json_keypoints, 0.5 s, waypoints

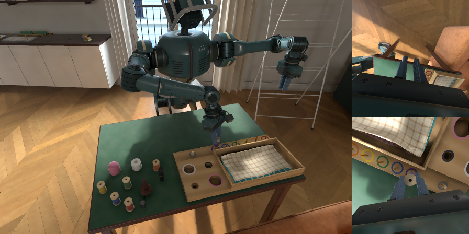R 474 25 72, 20 14 -97, 58 -81 0, 26. L 320 424 184, 1 1 -100, 100 1 1, 16. Base. Camera 1037 -274 666, -78 16 -61, 23 97 -3
{"right": {"points": [449.9, 7.8, 188.0, 460.2, 43.7, 71.6, 487.3, 6.0, 71.6]}, "left": {"points": [318.3, 423.1, 304.5, 337.6, 424.1, 184.7, 301.6, 423.8, 184.3]}, "base": [0.0, 0.0, 0.000]}

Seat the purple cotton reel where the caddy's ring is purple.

{"right": {"points": [449.7, 7.7, 177.9, 460.9, 42.7, 61.6, 486.5, 7.0, 61.7]}, "left": {"points": [319.1, 422.5, 304.4, 338.3, 423.5, 184.6, 302.4, 423.2, 184.2]}, "base": [0.3, -0.9, 0.000]}
